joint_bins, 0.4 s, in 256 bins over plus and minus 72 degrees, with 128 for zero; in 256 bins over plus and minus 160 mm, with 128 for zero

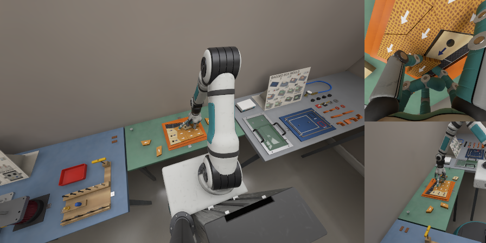R joints 11 38 120 1 24 4, 480 -81 41, -3 1 -100, 96 -28 -3, 32, tips 0 -23 146, 112 -37 129, 13 19 148, -15 21 147, 20 7 93. Torso joints 753. Base. Camera 9 165 867, 53 -17 -83, -30 -95 0

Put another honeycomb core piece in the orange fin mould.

128 143 103 127 165 129 27 128 128 128 128 128 128 128 128 128 128 128 128 128 128 128 128 128 128 128
